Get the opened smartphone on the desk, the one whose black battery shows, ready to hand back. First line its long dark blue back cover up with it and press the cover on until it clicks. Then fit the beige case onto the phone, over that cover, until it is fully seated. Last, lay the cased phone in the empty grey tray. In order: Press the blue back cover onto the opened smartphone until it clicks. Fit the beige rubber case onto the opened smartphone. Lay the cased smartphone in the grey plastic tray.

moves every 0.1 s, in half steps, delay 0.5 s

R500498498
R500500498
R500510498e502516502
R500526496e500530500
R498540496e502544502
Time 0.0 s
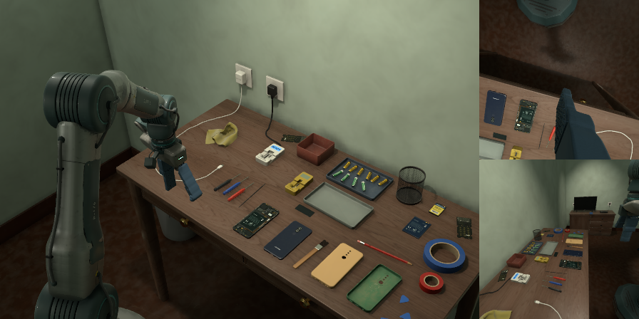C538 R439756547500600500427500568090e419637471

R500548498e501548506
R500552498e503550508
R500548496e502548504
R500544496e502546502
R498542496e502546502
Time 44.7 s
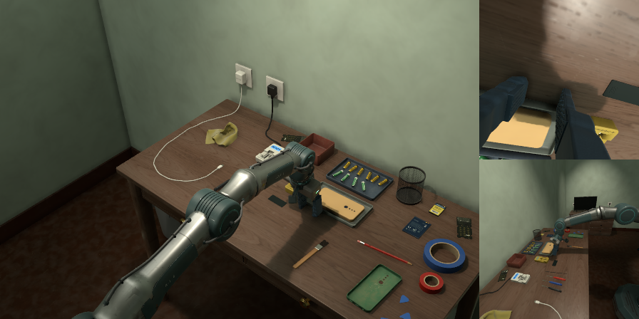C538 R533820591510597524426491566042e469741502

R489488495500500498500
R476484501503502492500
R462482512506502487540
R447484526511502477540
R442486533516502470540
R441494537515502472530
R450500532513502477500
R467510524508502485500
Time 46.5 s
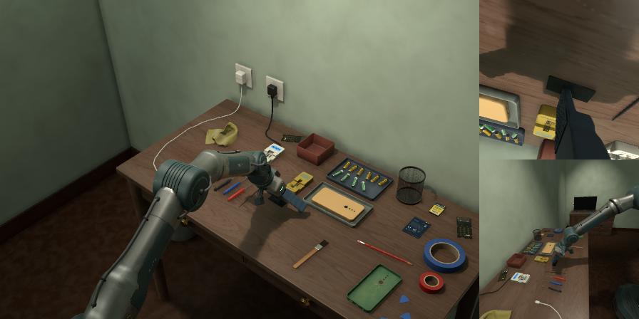C538 R516820601535587536427502568090e452718504

R555502460
R551502464
R542500471
R531498479
R518498488
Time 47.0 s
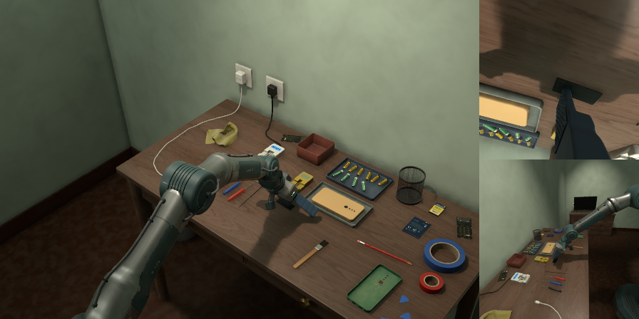C538 R527820593535587536427502568090e459718500

hold
hold
hold
hold
R498492498
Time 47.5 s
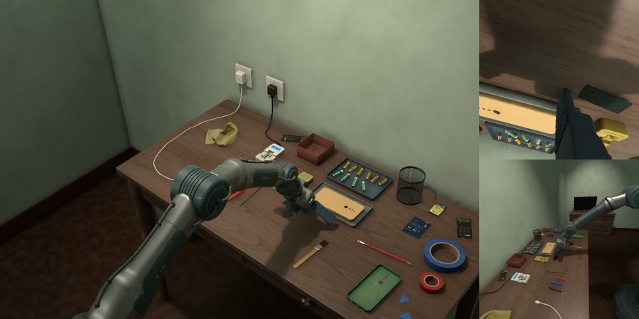C538 R537820586535587535427502568090e464719497

R498486496
R493466491500500500500
R486448482498500502500
R473430469495500505500
R465422456489500511500
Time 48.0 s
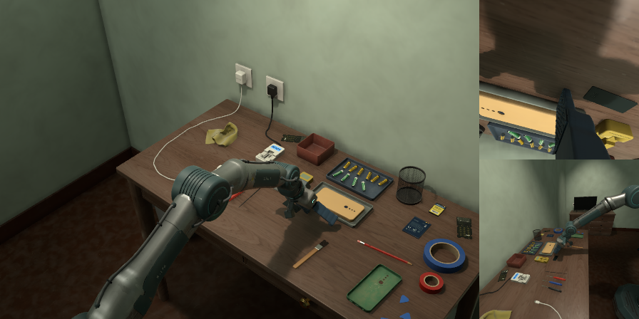C538 R538820586535587535427502568090e464718497

R458414445484500518500
R455416438479500522500
R460432447482502520500
R470454462486500514500
R484478480493500509500
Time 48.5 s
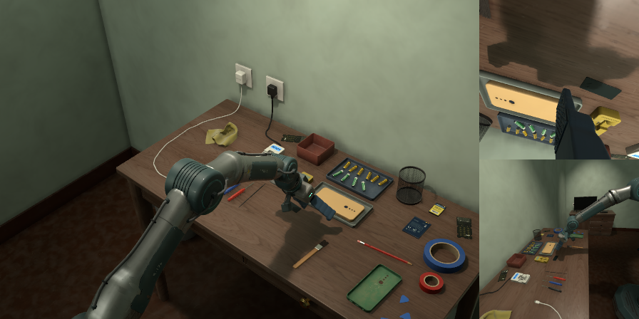C538 R533807580532589532427502568090e460707492

hold
R498496498498500502500
hold
R498496498
R498500500
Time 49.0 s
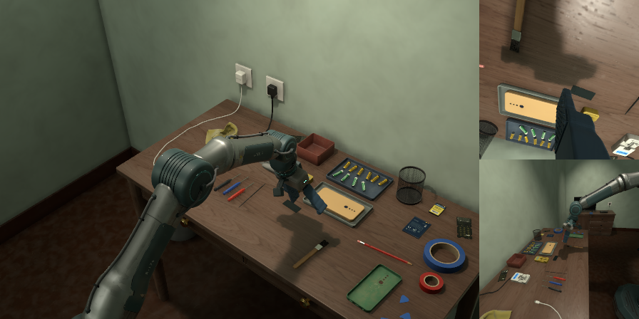C538 R525793569519596521427500568090e457697486

R497506508
R493514523
R487530545500502500500
R482544564
R479556578
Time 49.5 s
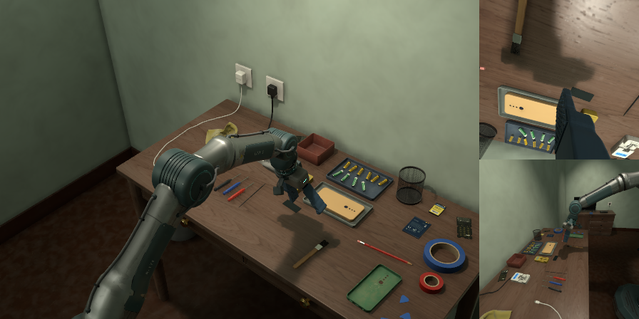C538 R525793569519596520427500568090e457698486

R478560586502502500500
R478560584
R483558579
R491552559
R497546540
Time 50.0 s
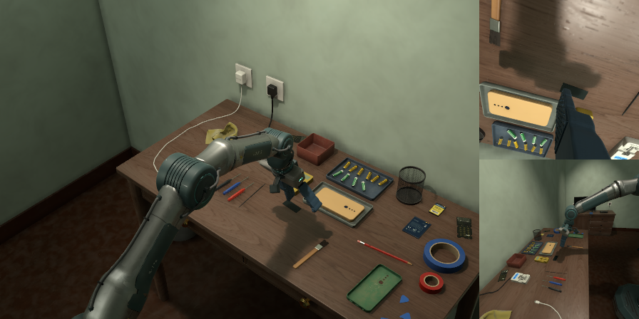C538 R521804584519596519427501569090e458710496

R504534519
R503524506
R504512498
R503506494
R507502491
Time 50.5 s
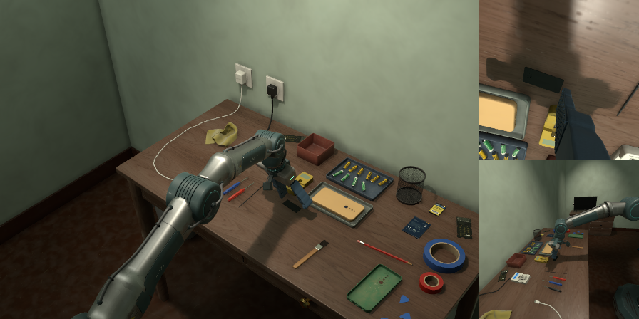C538 R519817600519596519428500570090e458735508

R512498485
R519496476
R526496471
R530496467
R528496469
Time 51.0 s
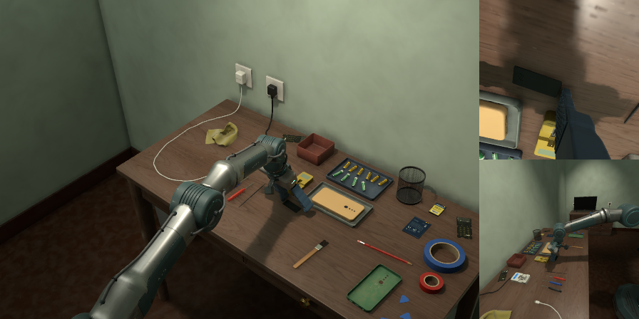C538 R520821601519596520428500569090e459740508

R523496473
R516498480
R508498487
hold
R500496496
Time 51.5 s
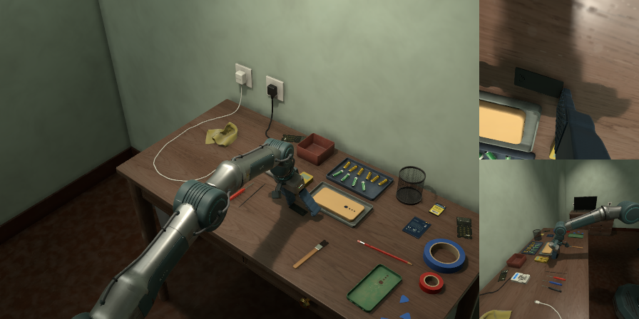C538 R527821594519596520428500569090e462736505

hold
hold
hold
R496492498
R494484497
